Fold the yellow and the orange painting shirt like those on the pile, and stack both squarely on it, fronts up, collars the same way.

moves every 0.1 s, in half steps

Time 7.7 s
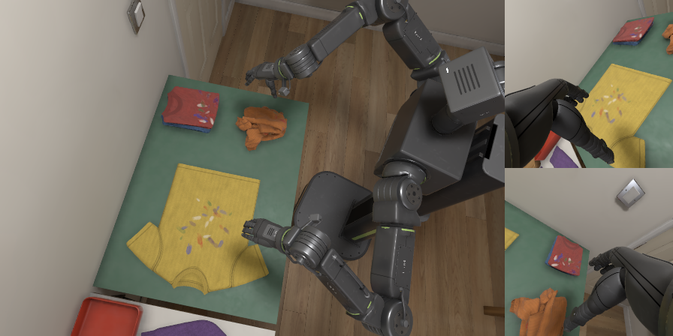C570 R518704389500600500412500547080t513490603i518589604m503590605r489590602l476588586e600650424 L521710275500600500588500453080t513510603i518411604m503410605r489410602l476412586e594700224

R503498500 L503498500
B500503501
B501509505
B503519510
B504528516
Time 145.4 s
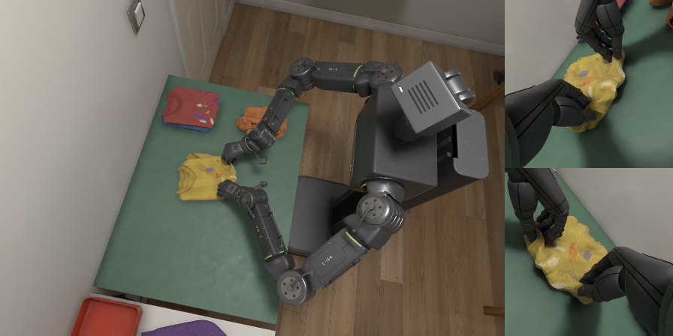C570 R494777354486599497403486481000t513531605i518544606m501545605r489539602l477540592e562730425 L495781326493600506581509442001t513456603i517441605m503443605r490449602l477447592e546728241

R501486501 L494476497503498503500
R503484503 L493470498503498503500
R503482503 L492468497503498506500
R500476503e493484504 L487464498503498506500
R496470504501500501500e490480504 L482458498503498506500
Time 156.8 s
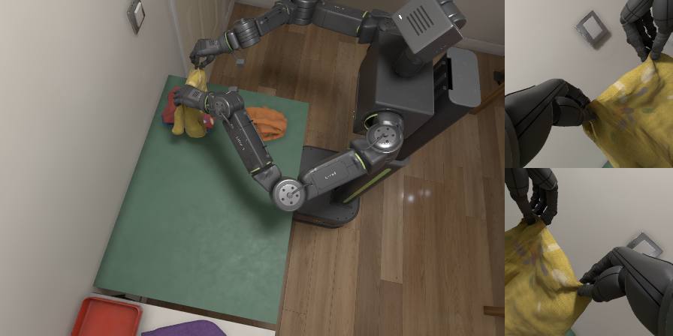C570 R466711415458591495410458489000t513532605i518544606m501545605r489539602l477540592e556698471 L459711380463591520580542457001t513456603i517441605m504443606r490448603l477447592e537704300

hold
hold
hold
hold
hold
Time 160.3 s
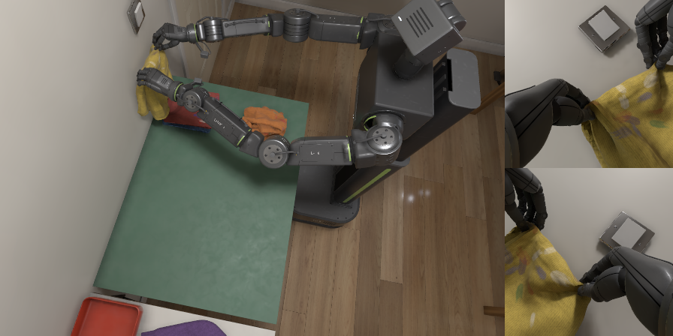C570 R429715435425565488436424490000t513532605i518544606m501545606r489539602l477540592e551703456 L425715400431565532559576472001t513454603i517440606m503442606r490448603l477447592e531712338

hold
L503498500501500501500
hold
hold
hold
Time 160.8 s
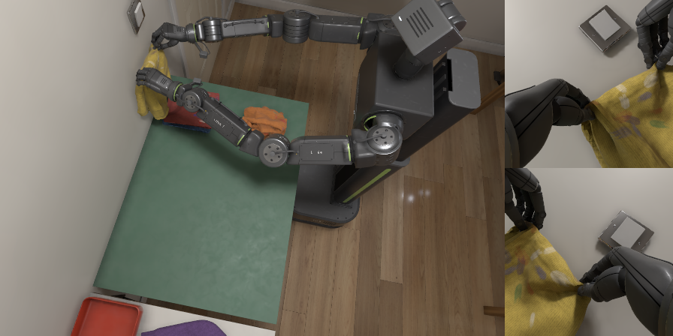C570 R429715435424564488437423490000t513532605i518544606m501545606r489539602l477540592e551702454 L424715400431564533558577473001t513454603i517440606m503442606r490448603l477447592e531712339

hold
R510498499
R511498498
R513498496 L507496499
R511498498
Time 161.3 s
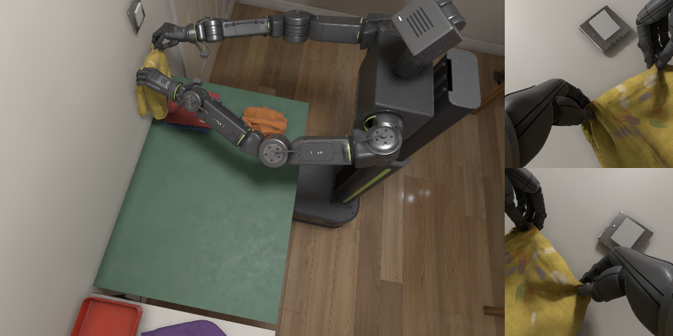C570 R429715435424564488437423490000t513532605i518544606m501545606r489539602l477540592e551703455 L424715400431564533558577473001t513454603i517440606m503442606r490448603l477447592e531712339

hold
L504498499
hold
hold
hold
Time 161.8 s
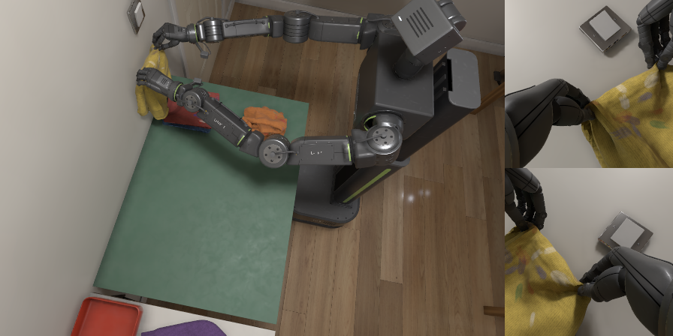C570 R429715435424564488437423490000t513532605i518545606m501545606r489539602l477540592e551704456 L424715400431564533558577473001t513454603i517440606m503442606r490448603l477447592e531712338

hold
hold
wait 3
R507504499 L504504499
R507510499 L504510499500500503500
R507520499500500503500 L504520499501500504500
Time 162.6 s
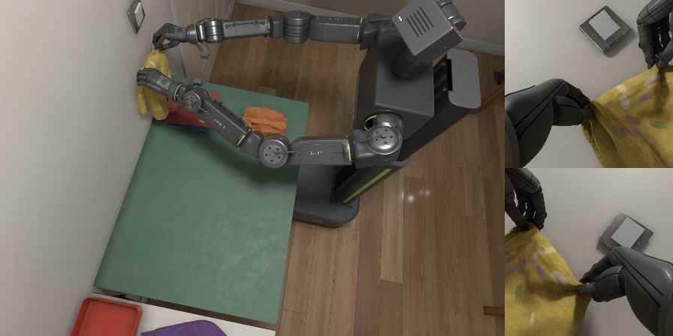C570 R429715435424564488437423490000t513532605i518545606m501545606r489539602l477540592e551704455 L424715400431564533558577473001t513454603i517440606m503442606r490448603l477447592e531713338

R507526499500500506500 L504526499503500506500
R507532499 L504532499
R508534500498500504500 L506532500i500522493
R517530498499500501500 L516530499
R529526496499500499500 L527526497
